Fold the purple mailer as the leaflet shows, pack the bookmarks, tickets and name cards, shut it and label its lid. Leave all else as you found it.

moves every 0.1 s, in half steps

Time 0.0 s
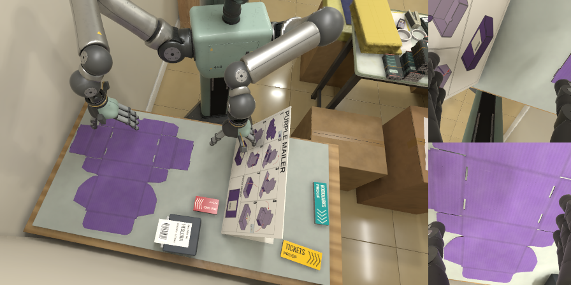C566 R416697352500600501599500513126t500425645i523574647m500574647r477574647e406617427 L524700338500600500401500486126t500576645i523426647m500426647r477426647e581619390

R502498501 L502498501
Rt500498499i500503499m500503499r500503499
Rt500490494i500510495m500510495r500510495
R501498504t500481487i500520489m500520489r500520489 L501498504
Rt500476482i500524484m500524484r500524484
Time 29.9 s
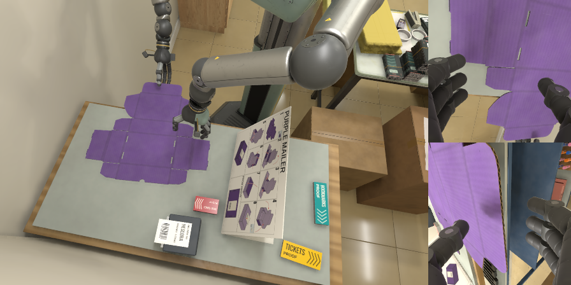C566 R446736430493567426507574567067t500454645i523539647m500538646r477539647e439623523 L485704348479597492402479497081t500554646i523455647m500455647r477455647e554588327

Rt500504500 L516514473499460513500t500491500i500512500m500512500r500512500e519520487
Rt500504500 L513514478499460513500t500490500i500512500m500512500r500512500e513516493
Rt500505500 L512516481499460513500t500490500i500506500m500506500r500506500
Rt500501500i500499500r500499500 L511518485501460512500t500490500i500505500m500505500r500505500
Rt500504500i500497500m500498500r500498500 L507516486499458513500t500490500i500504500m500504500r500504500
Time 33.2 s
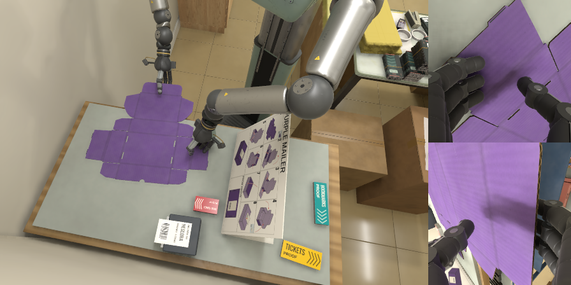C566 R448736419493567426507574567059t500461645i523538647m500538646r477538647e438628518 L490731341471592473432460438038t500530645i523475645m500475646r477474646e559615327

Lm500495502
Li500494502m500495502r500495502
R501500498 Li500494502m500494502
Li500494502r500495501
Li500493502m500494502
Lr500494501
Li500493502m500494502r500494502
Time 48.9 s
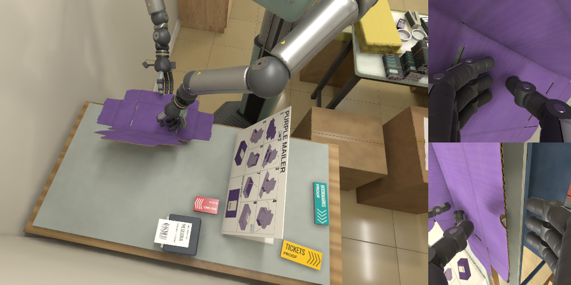C566 R450735416501564423511577564060t500460645i523538647m500538646r477538647e433624508 L456731370452586484418449474013t500516645i523486647m500485647r477485647e538620345

Lm500487504
Lr500490503
Li500483504
hold
R499500496
R499502480500498500500e501508494
R499504461e501514487
R498504451e501518477 Lm500488504
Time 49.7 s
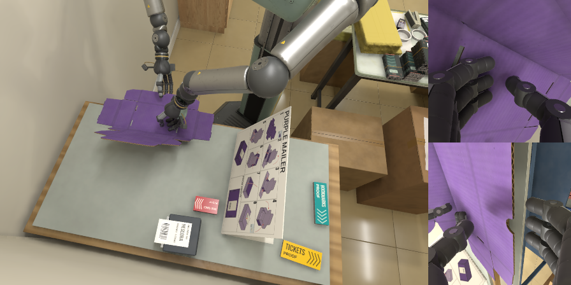C566 R450735412502564423510577563060t500460645i523538647m500538646r477538647e433626506 L456731370452586484418449474013t500516645i523486647m500485647r477485647e538620345

R499500455504500499500
R501476469512500497500
R500450484522500497500 Lr500491502
R500440484533500494500
R499444471539500492500r500499500
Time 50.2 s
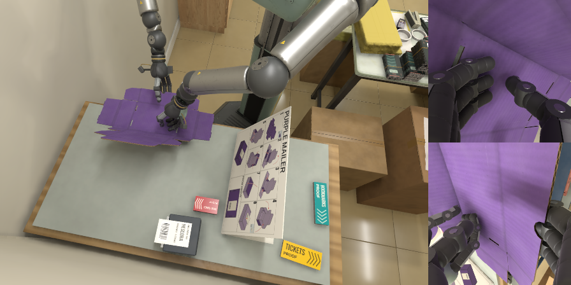C566 R449728404504575434512566574061t500460645i523538647m500539647r477541647e430619504 L456731370452586484418449474013t500516645i523486647m500486647r477485647e538620345

R497450453544498493500r500497500 Li500483504
R496462441544498493500m500497500r500495500 Lm500487503
R492476434542500494500m500496500r500494500
R493488430540500494500i500496499m500495499r500493499
R493500430530500495500i500494499m500494499r500493499e506488373 L507524502
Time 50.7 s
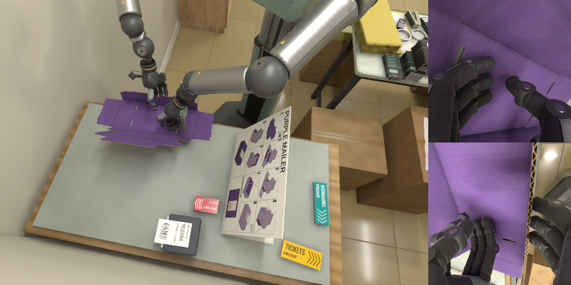C566 R447721392509594466514532594064t500460645i523542647m500542647r477541647e425613477 L456731370452586484418450474013t500516645i523486646m500486646r477485646e538620345

R494508435520502497500m500493499r500493499
R498506457i500492499 Lm500487504
R500500484i500491500m500494500
R504492516496498499500i500491500m500495500r500499500
R505486538490498500500i500491500r500502500 Lr500490503
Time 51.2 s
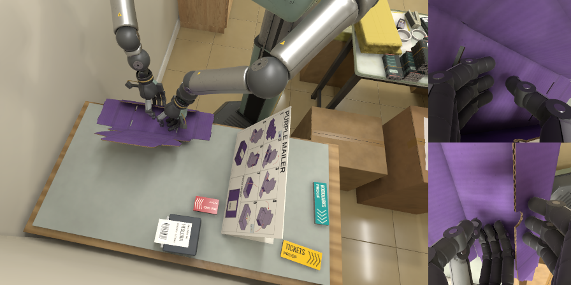C566 R446721385510596474515524596059t500460645i523539646m500537646r477535646e426612466 L456731370452586484418449474013t500516645i523486646m500486646r477485646e538620345

R509490551478500503500r500503500
R510496555468500504500 Li500482504
R509502553466500504500m500501500
R507510544470500505500i500499500m500503500
R505518536474500504500
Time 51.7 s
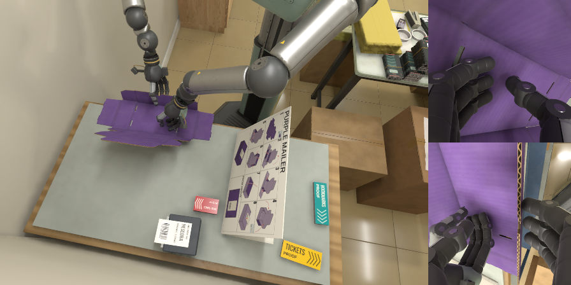C566 R448720398507588453514545588057t500460645i523533646m500535646r477537646e426614493 L456731370452586484418449474013t500516645i523486646m500486646r477485646e538620345

R504522532478500503500i500504500m500503500
R503514520486500501500
Ri500504500 Li500482505
hold
Lm500486504
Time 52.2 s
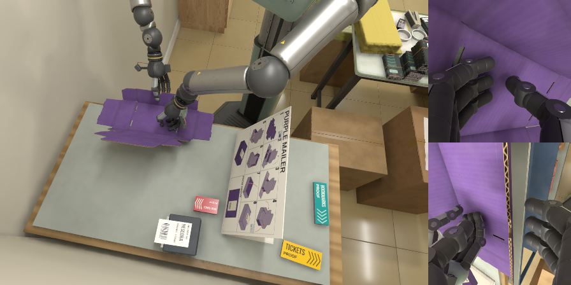C566 R449723403505582442513557581060t500460645i523537646m500538646r477537646e428616501 L456731370452586484418449474013t500516645i523486646m500486646r477485646e538620345

R499500504t500502500i500498500m500498500r500499500
R493502529t500505500i500495500m500495500r500495500 Lr500491504
R482500554500502500500
R454486565500506502500t500505500m500496500
R423472562501508504500t500506499i500497500
